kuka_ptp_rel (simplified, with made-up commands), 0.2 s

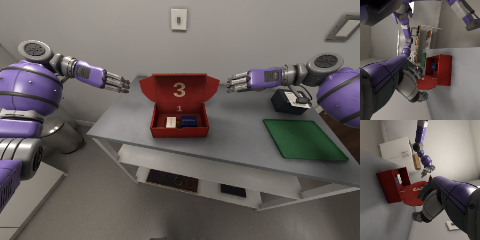R joints 85 59 -47 84 132 -63 -111, 583 -218 172, 59 43 -68, -30 90 31, 40, tips 15 19 124, 21 74 126, 4 75 125, -12 75 122. L joints 81 37 -13 68 105 -101 -118, 583 227 178, 50 -54 -67, 59 79 -19, 40, tips 15 -19 125, 21 -75 125, 4 -74 125, -12 -75 121. Torso joints 386. Base. Head 0 48. Camera 179 0 443, 67 0 -74, 0 -100 0

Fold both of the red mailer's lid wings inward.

R: PTP_REL {A1 3.44, A2 -3.60, A3 -1.10, A4 -7.08, A5 1.05, A6 -7.97, A7 -8.52}
R: GRIP(39.7)
L: PTP_REL {A1 2.92, A2 -1.76, A3 -1.39, A4 -4.86, A5 -0.49, A6 -2.41, A7 -5.98}
L: GRIP(40.6)
